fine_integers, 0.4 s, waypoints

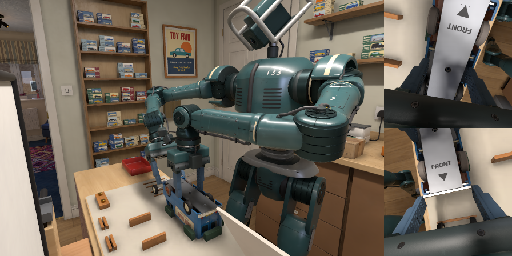R 405 -123 85, 7 54 -84, 99 -13 -1, 75. L 421 -7 93, 0 0 -100, -99 13 0, 60. Base. Camera 773 432 390, -63 -75 -21, -76 64 -2
40465,-12312,8493,-20297,-17706,-5987,7546,42096,-670,9289,-20657,23604,2,6029,0,0,0

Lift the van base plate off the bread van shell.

40468,-12303,8433,-20254,-17674,-6039,6576,42057,-675,9317,-20645,23588,-117,1795,8,29,4
